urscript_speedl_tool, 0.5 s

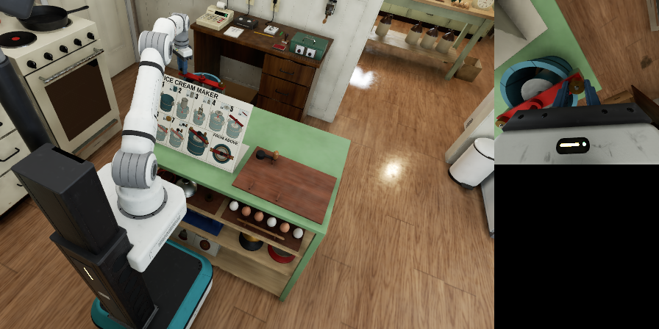R -228 765 1299, 0 100 1, -66 0 75, 28. Base. Camera 1751, 8 73 68, 99 -11 0

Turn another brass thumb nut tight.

speedl(in_tool([0.000, 0.001, 0.001, 0.01, 0.00, 1.42]), a=5)
rq_move(255)
set_base([0.000, 0.000, 0.000])
